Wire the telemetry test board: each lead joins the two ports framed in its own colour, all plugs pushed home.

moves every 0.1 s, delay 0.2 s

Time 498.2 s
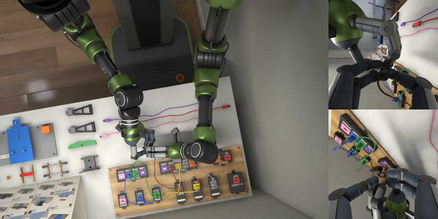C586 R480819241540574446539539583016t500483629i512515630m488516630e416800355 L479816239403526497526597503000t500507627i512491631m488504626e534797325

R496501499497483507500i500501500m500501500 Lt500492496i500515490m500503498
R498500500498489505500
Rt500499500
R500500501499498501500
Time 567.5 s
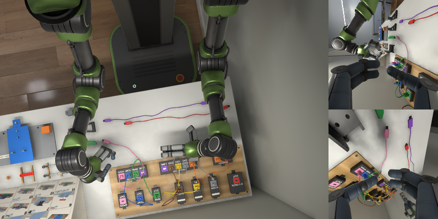C586 R445821232545587520521468592021t500480630i512518630m488518631e427812308 L493809239404526490526597497014t500516629i512485630m488485630e538811324

R489523530491502521500
R490528527491502521500
R492531524491501521500
R493529520492501519500
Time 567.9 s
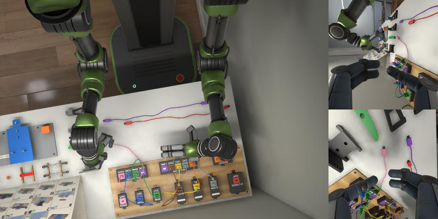C586 R441828242522597510529484594021t500480630i512518630m488518631e429816324 L493809239404525490526597497014t500516629i512485630m488485630e538811324

R495522515494500515500
R497514509496500509500
hold
hold
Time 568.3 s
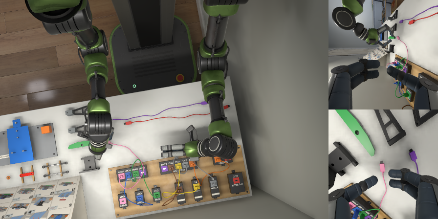C586 R438837248502600501532499595021t500480630i512518630m488518631e428818340 L493809239404525490526597497014t500516629i512485630m488485630e538811324

hold
hold
R498508501
R497516500
R496522500
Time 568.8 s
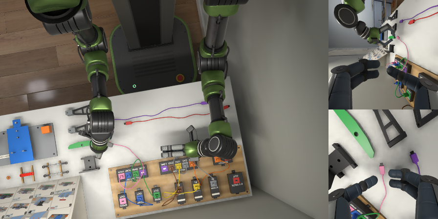C586 R438839248500600500532500595021t500480630i512518630m488518631e427818342 L493809239404526490526597497014t500516629i512485630m488485630e538811324

R497521500
R498518501
R499514501
R500508501
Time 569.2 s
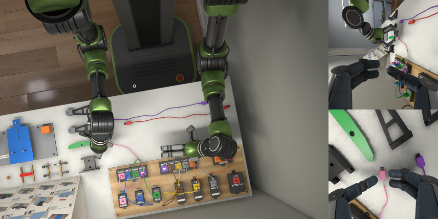C586 R437845248500600500532500595021t500480630i512518630m488518631e427817344 L493809239404526490526597497014t500516629i512485630m488485630e538811324

R500504501
hold
Rt500503501i500496501m500495500
Rt500504501i500495500
